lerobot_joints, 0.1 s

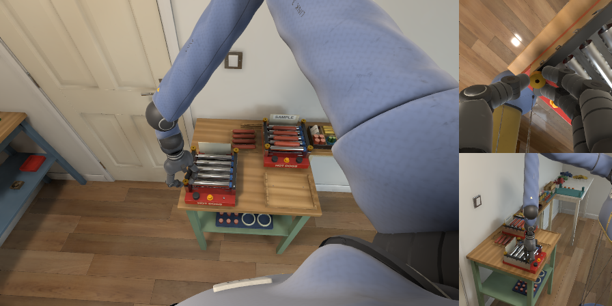R joints 107 7 -139 112 -41 0 -102, 622 -1 122, 0 -1 -100, 34 -94 1, 16, tips 0 -20 176, 15 19 177, -15 19 177. Torso joints 881. Base. Head -19 51. Camera 130 -28 871, 59 -21 -78, -33 -94 0
{"j1.pos": 107.1, "j2.pos": 6.8, "j3.pos": -139.0, "j4.pos": 112.4, "j5.pos": -41.4, "j6.pos": -0.2, "j7.pos": -102.0, "grip.pos": 11, "thumb_x.pos": 0.0, "thumb_y.pos": -19.9, "thumb_z.pos": 175.6, "index_x.pos": 15.2, "index_y.pos": 18.7, "index_z.pos": 176.9, "middle_x.pos": -15.2, "middle_y.pos": 18.9, "middle_z.pos": 177.5, "t1.pos": 880.8, "forward.pos": 0.0, "left.pos": 0.0, "turn_left.pos": 0.0, "pan.pos": -19.1, "tilt.pos": 50.8}

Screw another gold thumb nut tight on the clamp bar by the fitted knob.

{"j1.pos": 109.1, "j2.pos": 4.7, "j3.pos": -142.5, "j4.pos": 112.6, "j5.pos": -37.0, "j6.pos": 1.1, "j7.pos": -126.3, "grip.pos": 9, "thumb_x.pos": 0.0, "thumb_y.pos": -17.7, "thumb_z.pos": 175.2, "index_x.pos": 15.2, "index_y.pos": 17.0, "index_z.pos": 176.1, "middle_x.pos": -15.2, "middle_y.pos": 18.8, "middle_z.pos": 177.4, "t1.pos": 881.1, "forward.pos": 0.0, "left.pos": 0.0, "turn_left.pos": 0.0, "pan.pos": -19.1, "tilt.pos": 50.8}
